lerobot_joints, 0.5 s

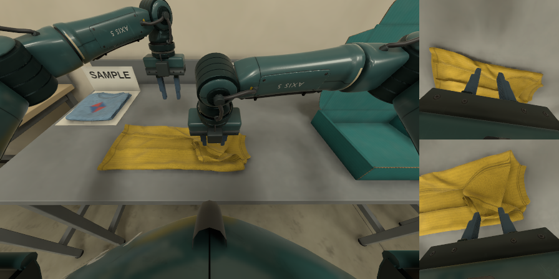R joints 104 19 -93 115 -95 89 95, 397 -11 87, 31 -1 -95, 1 -100 1, 40. L joints 103 19 -91 60 -80 101 -138, 570 130 136, -3 0 -100, 1 -100 0, 36. Torso joints 290. Base. Head 0 45. Camera 111 0 380, 71 0 -71, 0 -100 0
{"right_j1.pos": 104.4, "right_j2.pos": 18.8, "right_j3.pos": -92.5, "right_j4.pos": 114.6, "right_j5.pos": -94.6, "right_j6.pos": 88.6, "right_j7.pos": 95.2, "right_grip.pos": 36, "left_j1.pos": 103.2, "left_j2.pos": 19.0, "left_j3.pos": -90.9, "left_j4.pos": 59.8, "left_j5.pos": -79.5, "left_j6.pos": 100.5, "left_j7.pos": -138.0, "left_grip.pos": 33, "t1.pos": 290.1, "forward.pos": 0.0, "left.pos": 0.0, "turn_left.pos": 0.0, "pan.pos": 0.0, "tilt.pos": 45.1}

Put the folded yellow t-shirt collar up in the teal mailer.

{"right_j1.pos": 104.5, "right_j2.pos": 22.5, "right_j3.pos": -92.4, "right_j4.pos": 119.4, "right_j5.pos": -95.3, "right_j6.pos": 88.4, "right_j7.pos": 96.5, "right_grip.pos": 36, "left_j1.pos": 102.4, "left_j2.pos": 14.1, "left_j3.pos": -91.0, "left_j4.pos": 58.7, "left_j5.pos": -79.7, "left_j6.pos": 99.8, "left_j7.pos": -134.3, "left_grip.pos": 36, "t1.pos": 290.1, "forward.pos": 0.0, "left.pos": 0.0, "turn_left.pos": 0.0, "pan.pos": -0.1, "tilt.pos": 45.1}
